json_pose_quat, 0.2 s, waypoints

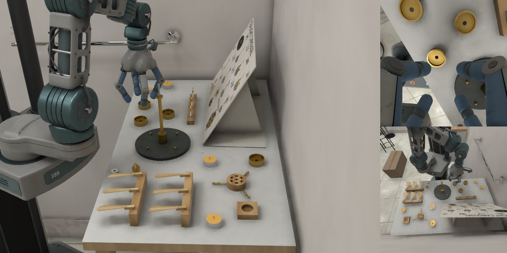R 192 353 111, 1 -5 -100, 77 -63 4, 59, tips 0 -39 158, 40 0 157, 0 39 158, -39 0 157. Base. Camera 1058 -693 803, -47 72 -52, 85 53 -3
{"arm": {"position": [0.192, 0.353, 0.111], "rotation": [0.026, 0.903, 0.428, -0.009], "gripper": 0.059, "thumb": [0.000, -0.039, 0.158], "index": [0.040, 0.000, 0.157], "middle": [0.000, 0.039, 0.158], "ring": [-0.039, 0.000, 0.157]}, "base": [0.000, 0.000, 0.000]}

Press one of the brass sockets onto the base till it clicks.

{"arm": {"position": [0.178, 0.361, 0.073], "rotation": [0.026, 0.904, 0.428, -0.008], "middle": [0.000, 0.039, 0.157], "ring": [-0.040, 0.000, 0.157]}}
